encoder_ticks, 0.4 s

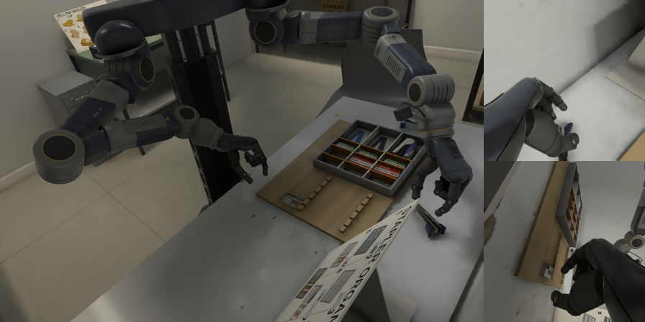R joints 42 76 -128 134 -9 -52 28, 348 -13 832, 71 4 -71, 0 100 5, 18, tips 15 24 124, 15 70 125, 6 44 74, -10 40 66, -21 39 60. L joints 47 83 -96 65 93 -40 24, 661 240 846, 0 -36 -93, -100 -2 1, 25, tips 15 -19 124, 15 -74 126, 7 -44 74, -10 -40 66, -22 -40 59. Torso joints 492. Base. Camera 965 -253 1397, -75 25 -61, 43 89 -16
2523,2913,587,3572,1947,1460,2364,18,15,24,124,15,70,125,6,44,74,-10,40,66,-21,39,60,2578,2997,951,2786,3102,1589,2325,25,15,-19,124,15,-74,126,7,-44,74,-10,-40,66,-22,-40,59,492,0,0,2048

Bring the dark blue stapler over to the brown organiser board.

2526,2904,577,3565,1933,1464,2365,18,16,23,124,15,70,126,6,44,74,-10,40,66,-21,39,60,2517,3071,866,2863,2805,1463,2899,23,15,-21,124,15,-74,126,7,-44,74,-10,-40,66,-22,-40,59,497,0,0,2048
